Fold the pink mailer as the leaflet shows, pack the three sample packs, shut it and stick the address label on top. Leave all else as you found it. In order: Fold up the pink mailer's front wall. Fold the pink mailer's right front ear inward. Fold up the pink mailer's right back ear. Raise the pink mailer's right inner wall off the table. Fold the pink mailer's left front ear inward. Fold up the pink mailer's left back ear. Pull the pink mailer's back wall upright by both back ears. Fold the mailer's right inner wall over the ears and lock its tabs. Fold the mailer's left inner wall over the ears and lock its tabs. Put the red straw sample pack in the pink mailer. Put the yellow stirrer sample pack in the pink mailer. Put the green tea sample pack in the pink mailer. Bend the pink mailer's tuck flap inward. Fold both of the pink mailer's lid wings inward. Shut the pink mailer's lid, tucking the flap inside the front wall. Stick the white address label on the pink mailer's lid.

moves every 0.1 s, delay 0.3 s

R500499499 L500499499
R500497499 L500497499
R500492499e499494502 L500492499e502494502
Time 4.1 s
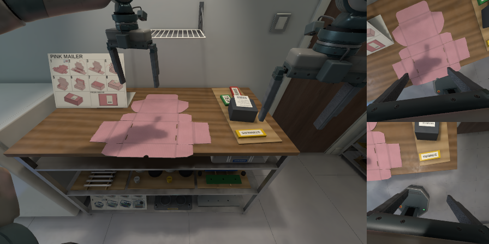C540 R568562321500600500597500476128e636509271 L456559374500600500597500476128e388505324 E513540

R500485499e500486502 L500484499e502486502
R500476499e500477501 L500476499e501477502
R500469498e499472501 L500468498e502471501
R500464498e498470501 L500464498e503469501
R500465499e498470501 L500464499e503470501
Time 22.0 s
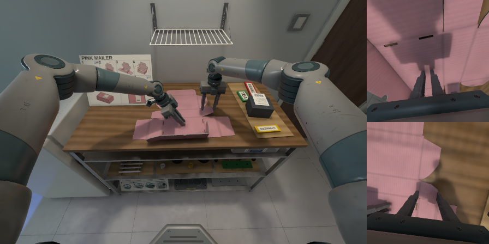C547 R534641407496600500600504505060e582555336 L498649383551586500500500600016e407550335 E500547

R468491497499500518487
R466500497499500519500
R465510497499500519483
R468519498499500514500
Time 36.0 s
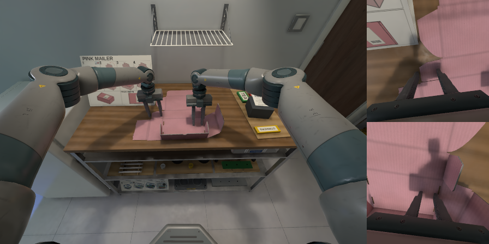C547 R518651383501597476600500505036e572560338 L456652403505600500600495505059e407557336 E500547

L505491500
L506486500
L507482500
L510479500
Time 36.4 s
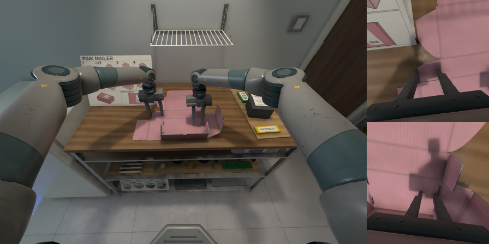C547 R518651383501597476600500505036e572560338 L457651403505600500600495505059e408557336 E500547

L512477500
L516477500
L519478500500500498500
L522478500500500495500
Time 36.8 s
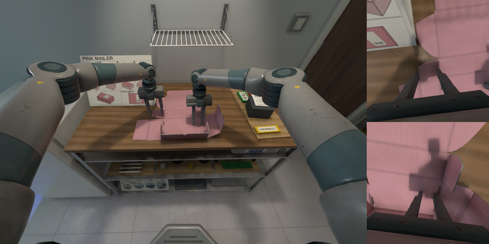C547 R518651383501597476600500505036e572560338 L458646403505600500600495505059e408554336 E500547

L525479500501500491500
L529484501501500486500
L532490501501501483487
L534499501501501481500
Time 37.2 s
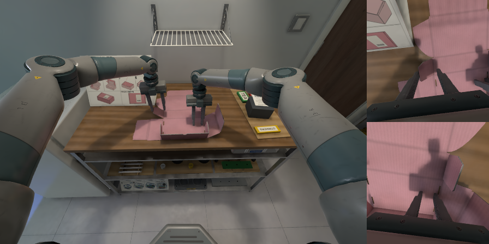C547 R518651383501597476600500505036e572560338 L462639403506600500600494505059e410551336 E500547

L535510501501501482489
L532521501500500486500
L529527501500500491490
L527522501
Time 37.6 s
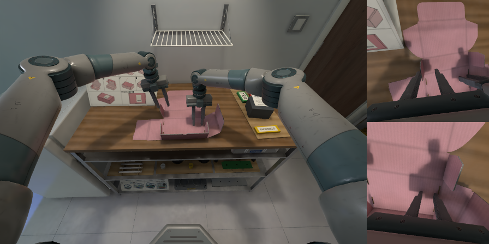C547 R518651384501597477600500505036e572560339 L471633404521598502598479505035e407550336 E500547

L525525500
L520528500
L514529500
L508522500
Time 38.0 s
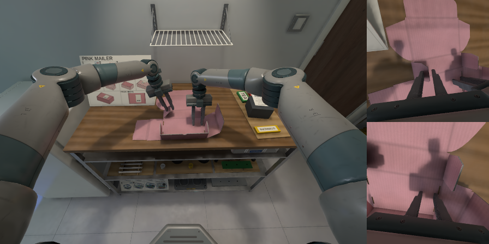C547 R518651383501597476600500505036e572560338 L480641404531595501595469505026e409558336 E500547

L503511500
L495490499500500504500e504489502
L486475499500500508504e501475502
L474469498499500515500
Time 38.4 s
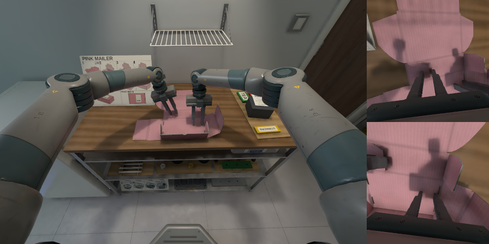C547 R518651383501597476600500505036e572560338 L484648404531595501595469505026e413563337 E500547

L466472499499500519510
L466489499495500519500
L471504501491501515500
L476513502488501512500
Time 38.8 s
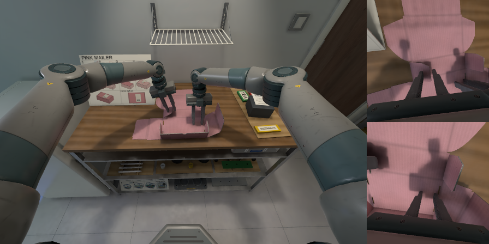C547 R518649383501597476600500505036e572559338 L479641404522598501597478505040e414556337 E500547

L479517501488501510460
L486513500491500507500
hold
hold
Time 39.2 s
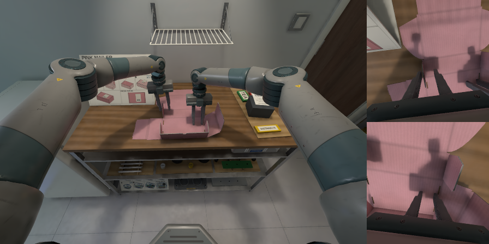C547 R518649383501597476600500505036e572559338 L470641404506600492600495505040e421553339 E500547

hold
hold
hold
L499500499506500501500
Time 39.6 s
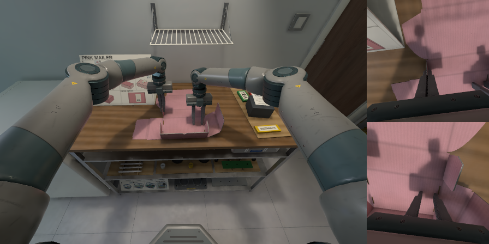C547 R518649383501597476600500505036e572559338 L468644404501599487600499505002e428557340 E500547

L499498498512500501500
R500506498500500500504 L499497497518500501500
R500490501 L499496495522500501500
R501471504 L499495494524500501500
R502452507 L499495493525500501500
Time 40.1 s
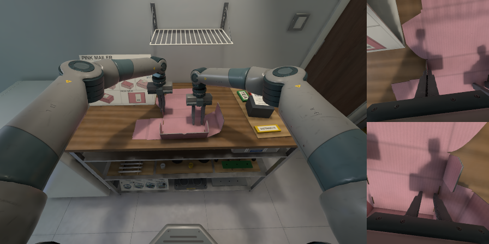C547 R518649383501597476600500505036e572559338 L467643404500600493600500505002e425555339 E500547

R504439510 L500495491525501501500e471475491
R511440514 L501495489525501501500e478478492
R519447520 L502496488524501501500e483482493
R525463526 L502497489525501500500
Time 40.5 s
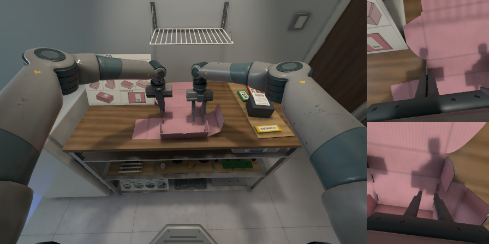C547 R518641384501597476600500505040e573555337 L467641402498598517600501505002e411546336 E500547

R525477528 L502497489525501500500
R518490521 L502498489524501500500
L502499488524501501500
L502499488524501501500
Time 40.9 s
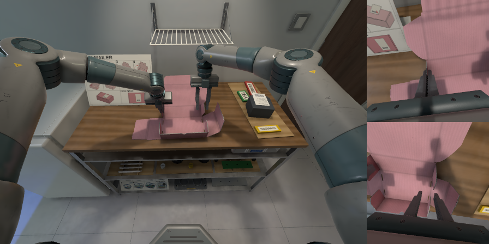C547 R524626391501597476600500505040e573547338 L467640400497590543600501505002e404540333 E500547

R501502499 L503500488523501501500
R501519494 L503500491517501500500
R501536490
R500540489
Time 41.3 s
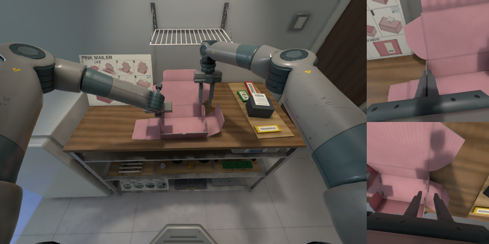C547 R527625395501597476600500505040e570547338 L467640397496576565600501505002e401542332 E500547

R499531491500500500460
R498518494
hold
hold
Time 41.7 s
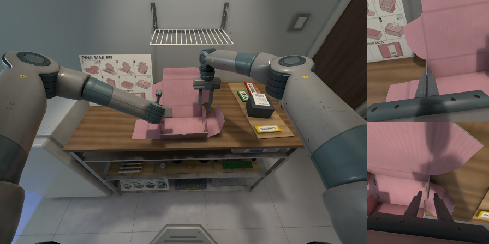C547 R527634393501597476600500505040e572552338 L468639395496568573600500505002e400547332 E500547

hold
hold
L501501498500500500524
hold
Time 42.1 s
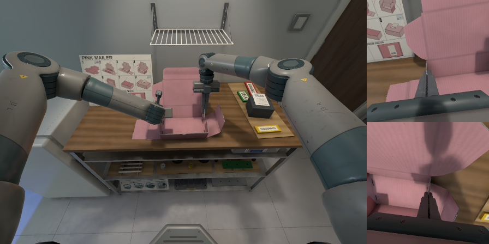C547 R527637392501597476600500505002e572554338 L468639396497568573600500504002e400547333 E500547

L501500499
hold
L501491492499497498500
L502479478496492496500e500486499
R502504496504500500500 L502472470494484492500e501481499
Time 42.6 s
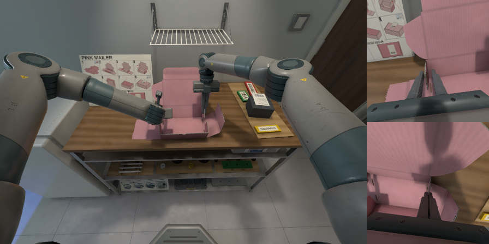C547 R527636392501597476600500505002e572554338 L468640395497568573600500505026e400548333 E500547

R502506493511500500500e526491496 L502473471491477489500e502486500
R502508490518500500500 L502479476489472486540e505490501
R503511488525500501500 L501484480487469485540e507494502
R503513487529500501500 L501486482487467484540
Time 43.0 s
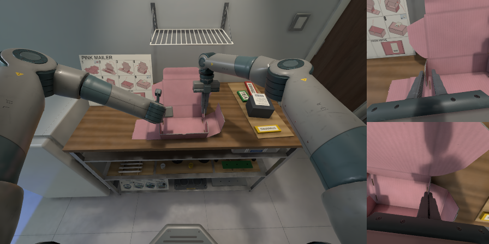C547 R527636392501597477600500505002e573553338 L468635391495570571599496511026e400544332 E500547

R503515486532500501500 L501487481487466484540
R501517485534500502500e536487487 L501487480487466483537
R501517484533499502500e526495490 L501487479487466483500
R499514486525499502500e515499494 L500487478486464482500
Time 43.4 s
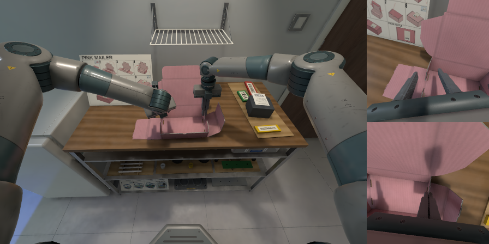C547 R527638391501600496600499504002e588547335 L468630385487578561592486538066e401541333 E500547

R498509489e506505498 L500487477485461481500
Re501504500 L500488475484458479500
L501490473483457479500
L502501473484460480500
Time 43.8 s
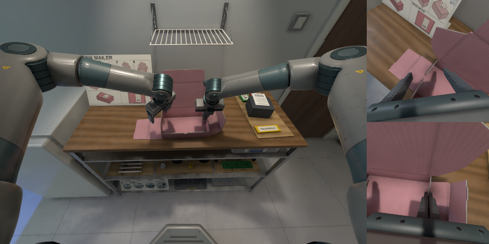C547 R527642387499594535600499504002e599543330 L468626379483589543568479570103e400541332 E500547

L504515475485464482500
L504525480489473486500
R500503497499500500500 L503528488
L502524494
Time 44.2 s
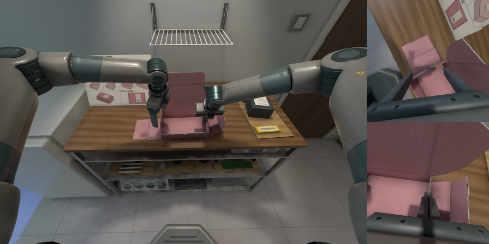C547 R527643385498591542600500504002e599544330 L468623370491598518521484597103e395544331 E500547

L501518498
L500510503
L499505509
L499504514
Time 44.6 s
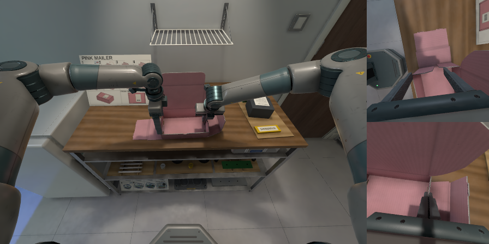C547 R527643385498590543600500504002e600544330 L470631366500600507496493600103e392552329 E500547

L499504518
L499508515498500500500
L500512510493500500500
L500514505493500500500
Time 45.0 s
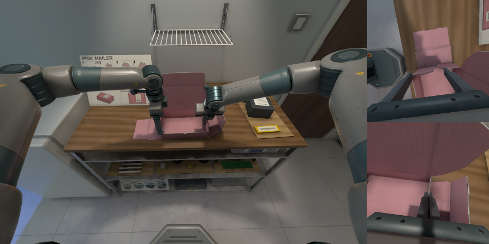C547 R527644386498590543600500504002e599545330 L470633368500600505496495600104e392553330 E500547

L500512503496499500500
hold
hold
hold
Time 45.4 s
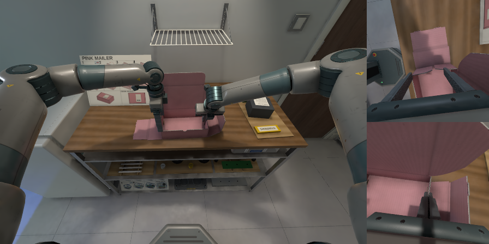C547 R527644386498590543600500504002e600545330 L470633371501600497496503600104e396554332 E500547

hold
R499502498498499500522
hold
hold
hold
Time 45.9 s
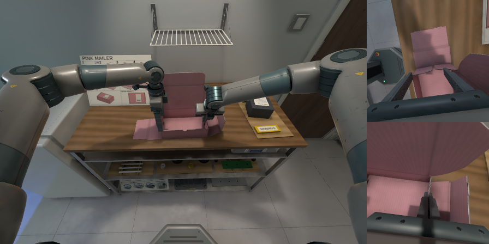C547 R527644386498590543600500504002e600545331 L469634372501600496496504600103e396555332 E500547

R500492498500500500496
R501469494501500501500
R503445489502500503500
R505427484503500506500e527456480
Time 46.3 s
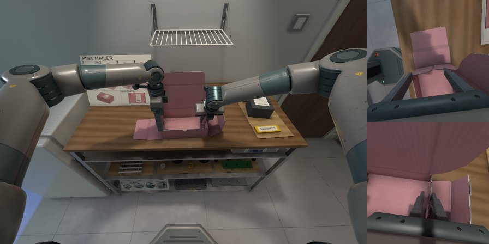C547 R527644385498591541600500505024e599545331 L469633372501600496496504600103e396554332 E500547

R511423481504500508500e537458473 Le501503502
R524431481505500509500
R540446483505500509500
R558467487505501510500
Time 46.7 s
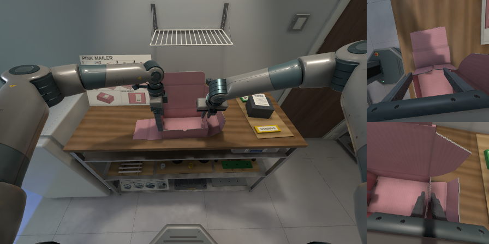C547 R528632383496590543600503505020e604537328 L470633372501600496496504600103e396554332 E500547

R568491491505501510500
R565516495506500510500e566529445
R549537496506500509500
R519550498505500507500
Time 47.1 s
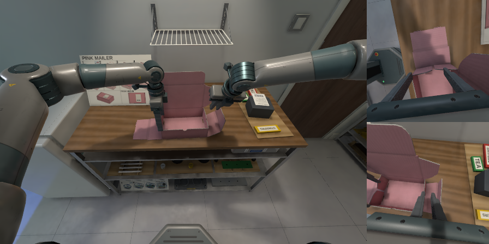C547 R537613378487587548599512505020e621529315 L470633372501600496496504600103e396554332 E500547

R493549499503500509510
R477527499501500516500
R470503498499500524510 L500510499
R465489497499500528500
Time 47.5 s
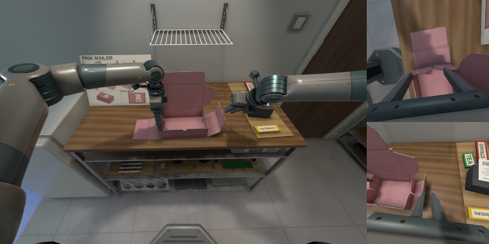C547 R554620377479582553598522506020e638539301 L469633372500600496496504600103e396554332 E500547

R459489497499500526524e503519497
R456497497499500520500 L500510499501500500500
R455505497499500513514
R458512497
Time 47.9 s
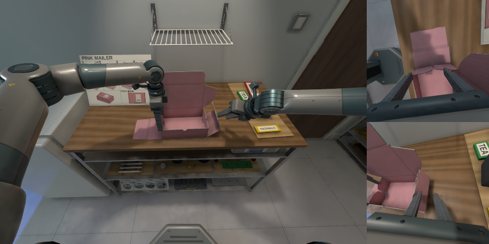C547 R548626376466577554593537505039e641548299 L469633372501600496496504600103e396553332 E500547

R462514497500500503492
R467516497500500500500
R473517498501500495481
R480520498501500489500
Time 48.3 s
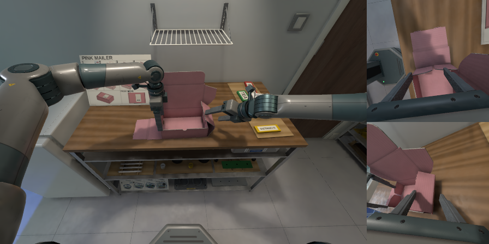C547 R535625376451569553583556505078e638554302 L469633372501600496496504600103e396553332 E500547

R487523499501499482500e466499531
R494524499501499476500e459491535
R498523500502499472491e455486537
R503522501502500469500
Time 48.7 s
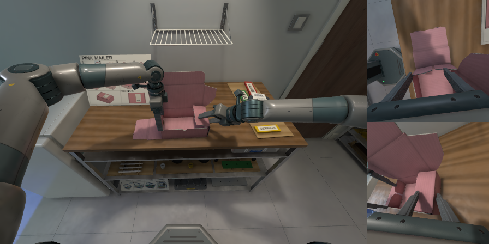C547 R524631375453570554585553505058e632560309 L469633372501600496496504600103e396553332 E500547

R505522500501500470484
R511520501501500472500
R509519501500499478490
R510513501500500486466
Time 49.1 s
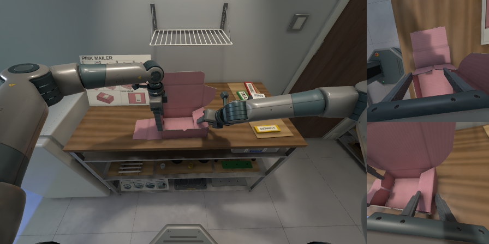C547 R523638375473579555596528506049e619556320 L469633372501600496496504600103e396554332 E500547

hold
R502507500500500498500
hold
hold
